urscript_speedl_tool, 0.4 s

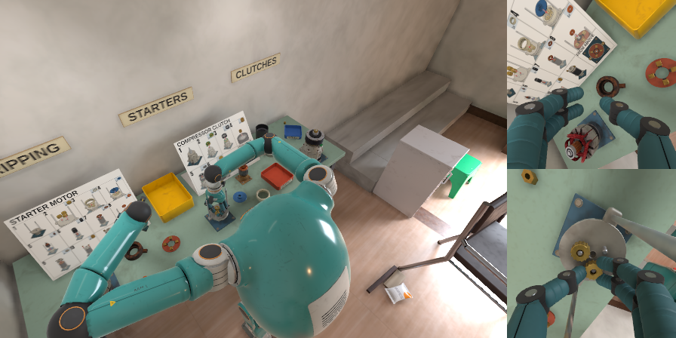R -170 1009 672, -3 99 -10, 94 0 -35, 10, tips 0 -14 144, 12 14 146, -12 13 146. L -454 846 503, -48 82 31, 85 53 -8, 19, tips 0 19 145, 12 -17 146, -12 -17 146. Base. Camera 1087, 0 73 68, 100 0 0

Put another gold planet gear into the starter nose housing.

speedl(in_tool([0.002, 0.000, 0.013, 0.00, 0.00, 0.00]), a=5) # right
rq_move(255) # right
set_thumb([0.000, -0.003, 0.000]) # right
set_index([0.000, 0.000, 0.000]) # right
set_middle([0.000, 0.000, 0.000]) # right
speedl(in_tool([0.000, 0.000, 0.000, 0.00, 0.00, 0.00]), a=5) # left
rq_move(217) # left
set_thumb([0.000, 0.000, 0.000]) # left
set_index([0.000, 0.000, 0.000]) # left
set_middle([0.000, 0.000, 0.000]) # left
set_base([0.000, 0.000, 0.000])
